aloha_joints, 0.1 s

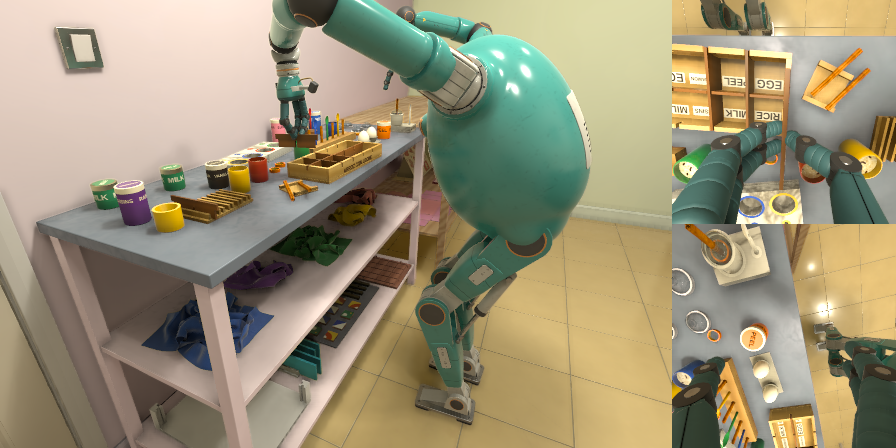R joints 144 109 -96 120 -65 101 52, 371 -364 1043, 0 -1 -100, -99 17 0, 126, tips 0 -75 146, 12 74 147, -12 74 147. L joints 144 79 -114 108 -62 79 136, 466 247 970, -6 -1 -100, 4 100 -2, 0, tips 0 9 144, 12 -8 146, -12 -8 146. Torso joints 400. Base. Camera -121 1109 1167, 44 -80 -41, -88 -47 -3
[2.517, 1.387, -1.988, 1.893, -1.090, 1.375, 2.376, 0.00, 0.000, 0.009, 0.144, 0.012, -0.008, 0.146, -0.012, -0.008, 0.146, 2.508, 1.895, -1.673, 2.102, -1.141, 1.769, 0.900, 1.00, 0.000, -0.075, 0.146, 0.012, 0.074, 0.147, -0.012, 0.074, 0.147, 0.400, 0.000, 0.000, 0.000]

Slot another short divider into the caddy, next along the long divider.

[2.534, 1.278, -1.976, 1.913, -1.036, 1.324, 2.475, 0.00, 0.000, -0.009, 0.134, 0.012, 0.007, 0.139, -0.012, 0.008, 0.139, 2.505, 1.896, -1.676, 2.103, -1.142, 1.765, 0.899, 1.00, 0.000, -0.075, 0.146, 0.012, 0.074, 0.147, -0.012, 0.074, 0.147, 0.401, 0.000, 0.000, 0.000]
